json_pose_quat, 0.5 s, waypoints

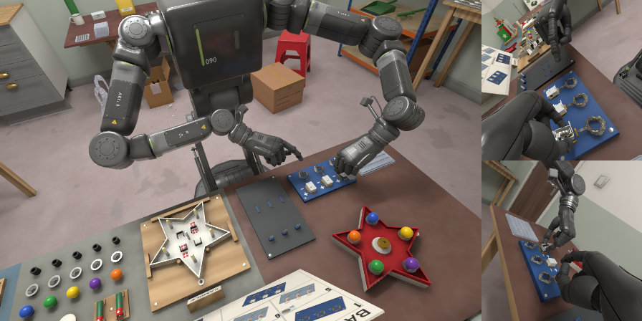R 376 57 844, 28 30 -91, 62 67 41, 0, tips 33 78 94, 28 110 121, 5 40 64, -10 38 59, -22 37 54. L 465 230 821, -7 0 -100, 0 100 0, 6, tips 15 -32 125, 15 -63 126, 6 -44 65, -10 -41 58, -22 -41 52. Base. Camera 817 -205 1420, -65 20 -74, 37 93 -8
{"right": {"position": [0.376, 0.057, 0.844], "rotation": [0.076, 0.354, 0.912, 0.194], "gripper": 0.000, "thumb": [0.033, 0.078, 0.094], "index": [0.028, 0.110, 0.121], "middle": [0.005, 0.040, 0.064], "ring": [-0.010, 0.038, 0.059], "little": [-0.022, 0.037, 0.054]}, "left": {"position": [0.465, 0.230, 0.821], "rotation": [0.034, 0.001, -0.999, -0.001], "gripper": 0.006, "thumb": [0.015, -0.032, 0.125], "index": [0.015, -0.063, 0.126], "middle": [0.006, -0.044, 0.065], "ring": [-0.010, -0.041, 0.058], "little": [-0.022, -0.041, 0.052]}, "base": [0.000, 0.000, 0.000]}

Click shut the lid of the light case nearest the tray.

{"right": {"index": [0.029, 0.110, 0.121], "middle": [0.005, 0.039, 0.065]}, "left": {"position": [0.470, 0.229, 0.819], "rotation": [0.217, 0.001, -0.976, 0.000], "gripper": 0.000, "thumb": [0.016, -0.040, 0.122], "index": [0.016, -0.055, 0.123], "ring": [-0.010, -0.041, 0.057], "little": [-0.021, -0.041, 0.052]}}
